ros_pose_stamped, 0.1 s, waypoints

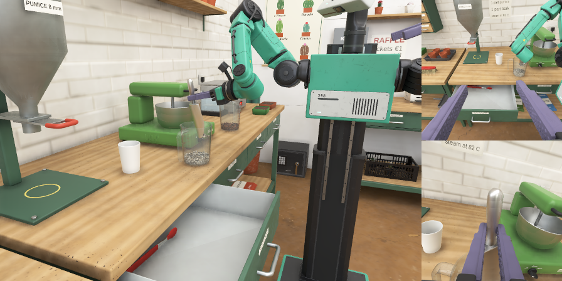R 206 -509 1106, -14 -97 -21, -99 11 12, 16. L 382 80 1290, 7 -93 -35, -100 -8 3, 80. Camera 1154 -49 1246, -89 -37 -28, -38 92 0
right_pose: {position: {x: 0.2062, y: -0.5089, z: 1.1064}, orientation: {x: 0.545, y: -0.554, z: 0.383, w: 0.500}}
right_gripper: {position: 0.0156}
left_pose: {position: {x: 0.3823, y: 0.0797, z: 1.2896}, orientation: {x: 0.610, y: -0.550, z: 0.412, w: 0.394}}
left_gripper: {position: 0.0800}

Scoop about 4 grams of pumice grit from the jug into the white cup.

right_pose: {position: {x: 0.2220, y: -0.5240, z: 1.1039}, orientation: {x: 0.621, y: -0.534, z: 0.327, w: 0.472}}
right_gripper: {position: 0.0000}
left_pose: {position: {x: 0.3823, y: 0.0796, z: 1.2896}, orientation: {x: 0.610, y: -0.551, z: 0.412, w: 0.393}}
